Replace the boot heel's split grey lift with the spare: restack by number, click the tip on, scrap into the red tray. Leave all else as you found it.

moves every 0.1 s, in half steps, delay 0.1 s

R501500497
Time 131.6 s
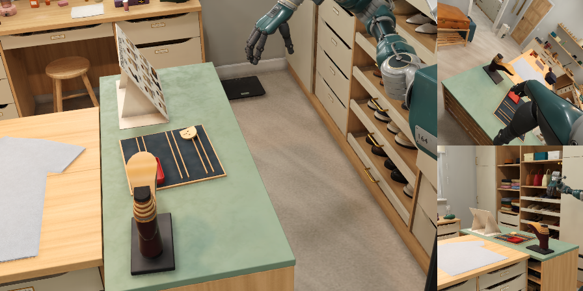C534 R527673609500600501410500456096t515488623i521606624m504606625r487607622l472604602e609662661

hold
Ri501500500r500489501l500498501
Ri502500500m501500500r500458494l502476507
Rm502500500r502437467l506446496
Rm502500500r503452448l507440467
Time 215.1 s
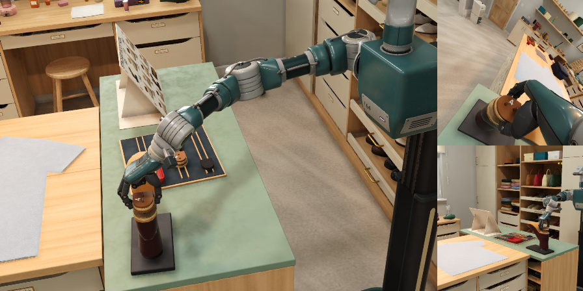C534 R438738530500600499401500487052t515512624i524580625m507580625r490542556l478542551e509690605

R503516498t502515498i498491499r500501499
hold
hold
hold
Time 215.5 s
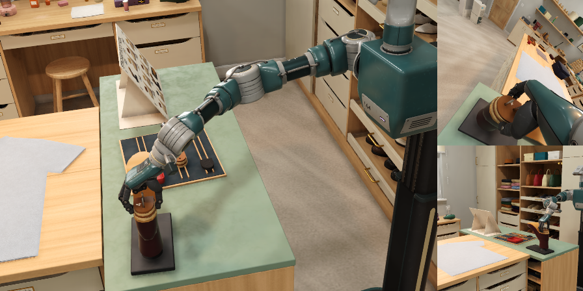C534 R438740530499600499401499487053t515512624i523579625m506580625r490543556l478542551e509691605

hold
R504502500
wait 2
Rt501508500i500496500m500497500
Rt499500500i500499500m500499500
Rt500499500i500501500m500501500
Rt500499500i500502500m500502500
R504500500t500498500i500502500m500502500
R504496500t501498500i500503500m500503500
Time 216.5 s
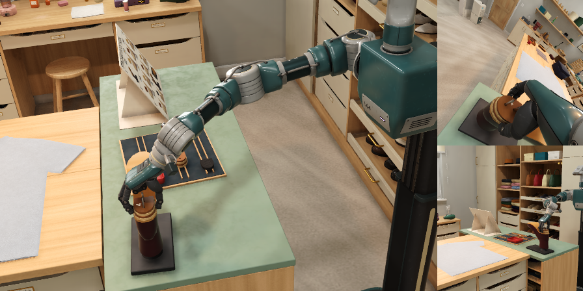C534 R438740530500600499401499487057t515510624i523582625m506582626r490543556l478542551e509691605

R503486501t500495500i500506500m500507500r500499504l500499503
R503468501t500496500i500505500m500505500r500499503
R504440500t500498500r500498506l501498506
R505418501r500499504l500500503
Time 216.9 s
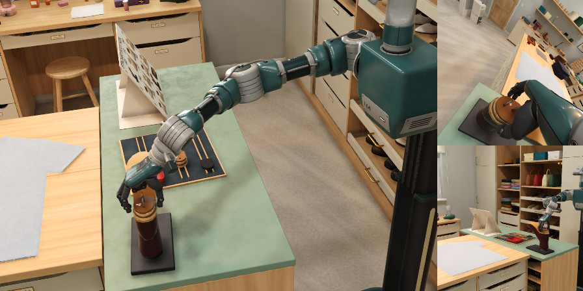C534 R438736530500600499401500487067t515505624i523587625m506588626r490542559l478541553e508688605

R508410516r500500504l500500503e492452514
R510420539r500500503l500500502
R511450573
R514480599r500500502l501500501
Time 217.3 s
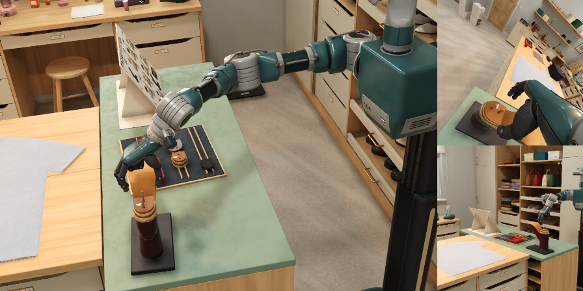C534 R439720535499600499401499487067t515505624i523588625m506588625r490541564l478540558e507681614

R516498614502500499500r500500502l501500501
R518500613
R518498611l500499501e514504608
R518498611500498500500
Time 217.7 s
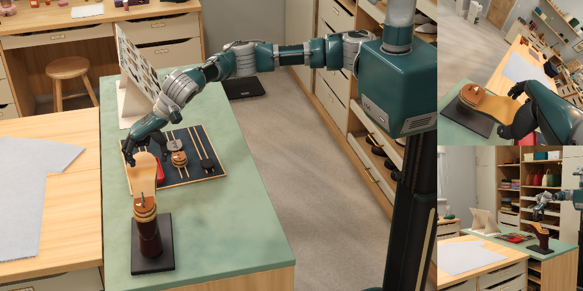C534 R441719556499600500401499487067t515505624i523588625m506588625r490541566l479540559e507683632

R517498612
R515498613
R515498613
R517500612
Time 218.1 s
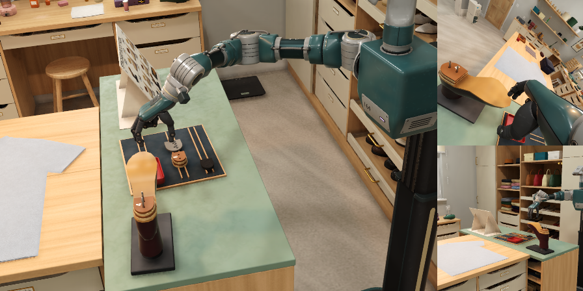C534 R444718579499600499401499486067t515505624i523588625m506588625r490541566l478539559e512684654

R517514609502498499500e547498584
R516528603502496499500
R514554592500496500500
R511574580500494500500
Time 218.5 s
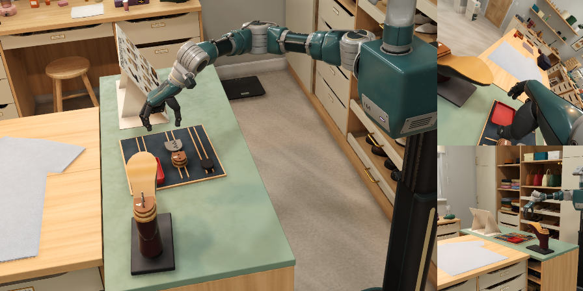C534 R447722605499600500401499485067t515505624i523588625m506588625r490541566l478539559e525686675

R509586572500494500500
R508588568500494500500
R510590566500494500500
R510590566500494500500
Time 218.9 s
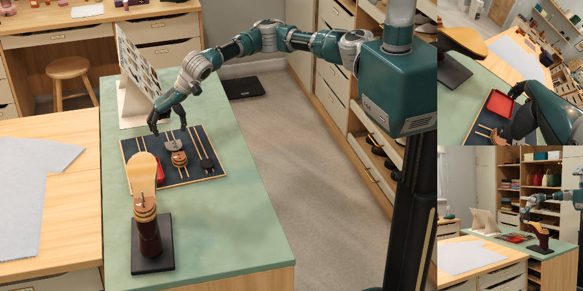C534 R448740620499600500402499480067t515505624i523588625m506588625r490541566l478539559e534689684

R508590568500496500500
R509588565500496500500
R507584554500496500500e516508511
R506576541500496500500e507510503
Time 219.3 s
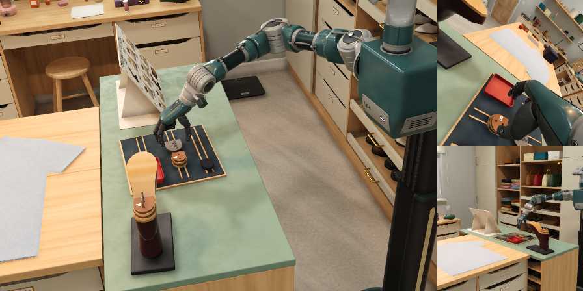C534 R450757632500600499403500477067t515505624i523588625m506588625r490541566l478539559e539691688

R506556522e502510499
R505538509
R503516501501500502500
hold
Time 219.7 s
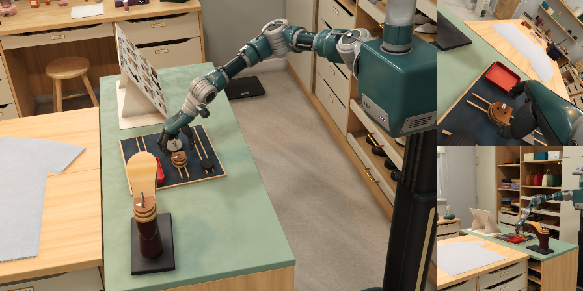C534 R451769638500600499403500475067t515505624i523588625m506588625r490541566l478539559e540693688

hold
hold
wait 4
R502508496t500503500i500498500m500498500
R502520496t500506500i500497500r500500499
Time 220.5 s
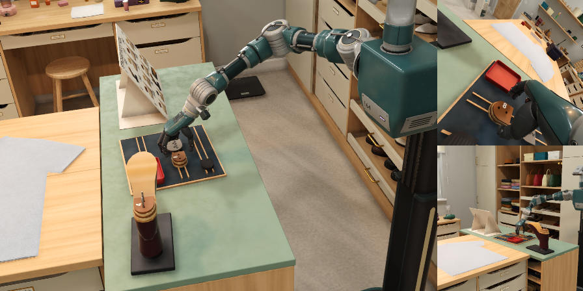C534 R450770638500600500403500475067t515506624i523588625m506588625r490541566l478539559e540694688

R502536496t500502500i500498500m500498500r500499500
R503542498
R503536498
R503522501
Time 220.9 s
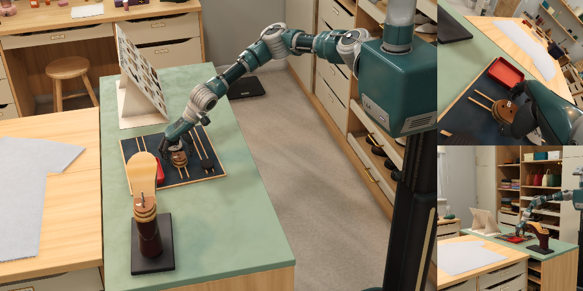C534 R450778638500600500403500475062t515509624i523585625m506586626r490540566l478539559e539697686

R504510500
hold
hold
hold
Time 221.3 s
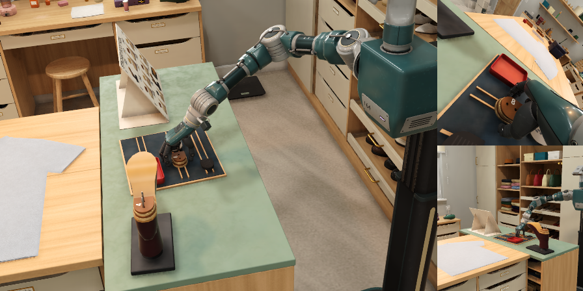C534 R451780638500600500403500475062t515508624i523585625m506586626r490540566l478539559e539697686

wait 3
Rt500505500i500495500m500495500
hold
Rt500505500i500495500m500495500
Rt500505500i500495500m500495500
Ri500495500m500495500
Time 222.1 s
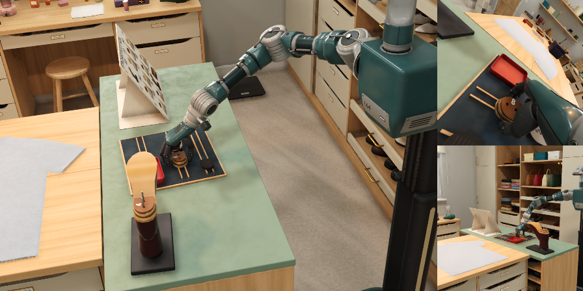C534 R451780638500600500403500475053t515513624i523580625m506581626r490540566l478539559e539697686

Rt500504500i500495500m500495500
Rt500502500i500499500m500499499
Rt500509499i500498500m500497499r500501498l501500499
Rt501514498i500495499m500495498r500500497l501500497
Rt501515498i500494499m500493498r500500497
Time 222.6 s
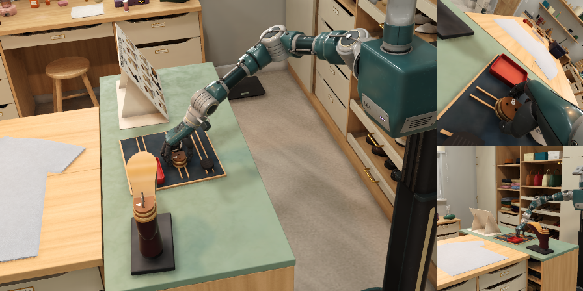C534 R451780638500600500403500475047t515515624i523577625m506578625r490540565l479539559e539697686

Rt501515498i499492499m500492498r500500497l501500497
Rr500500497
Rr500500497l501501498
Rr500500497l500500498
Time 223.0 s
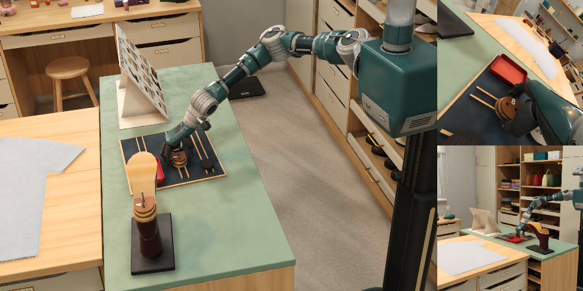C534 R451780638500600500403500475046t515516624i523577625m507577625r490540561l479539555e539697686

hold
R503492498r500501497l500500498
R503480498
R502456496
R503430493r499501499l500501499
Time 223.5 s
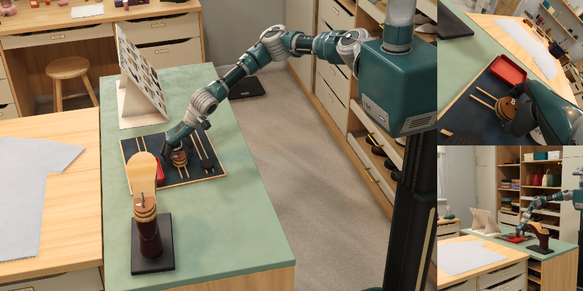C534 R451777638500600500403500475046t515516624i523577625m507577625r490541557l479539552e539696687

R503412482
R501404460500502500500
R498400443500504500500r500501499l500501499
R496402432500506500500e471482480
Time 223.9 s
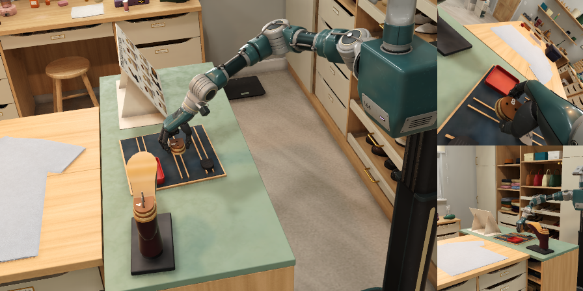C534 R450762634499600500403499476046t515516624i523577625m507577625r490541557l478540552e540692688

R496404432500506500500
R496404432500506500500
R496404432500506500500
R498404431500506500500
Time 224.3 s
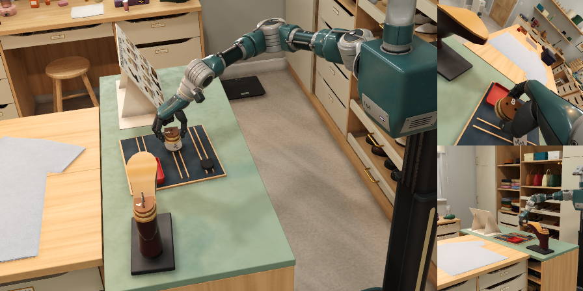C534 R448742621499600500402499480046t515516624i523577625m507577625r490542556l478541551e534689684

R497408427500506500500
R496414420
R493432408500504500500e449482435
R491456398e446482423
